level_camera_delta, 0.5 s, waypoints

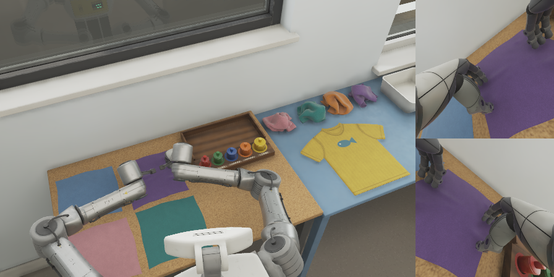R -169 1307 1035, 2 100 -5, -41 5 91, 55, tips 13 15 134, 25 86 135, 7 87 135, -11 87 132. L -329 1309 964, 1 100 -4, 41 -4 -91, 55, tips 13 -15 134, 25 -87 135, 6 -87 135, -11 -87 131. Base. Camera 1338, -1 73 68, 100 2 0

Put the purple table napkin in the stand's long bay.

R492514523503500501501t500500500i500500500m499500500r500500500 L491515521501499500501t500500500i500500500m500500500r500500500 B500500500
